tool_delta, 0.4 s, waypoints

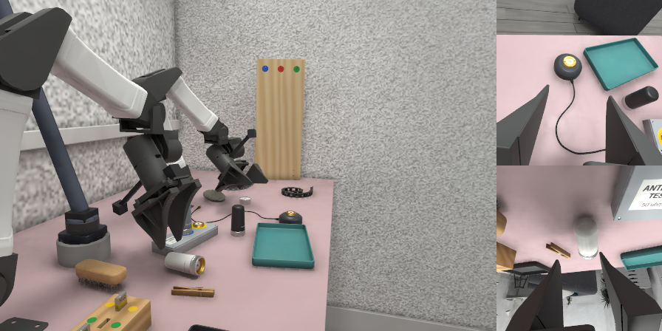R -148 253 599, 53 80 -29, 38 9 92, 51. L 29 211 937, 61 55 -57, -62 -11 -78, 75. Camera 317, 0 18 98, 100 -2 0

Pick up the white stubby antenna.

R509512512496501506500
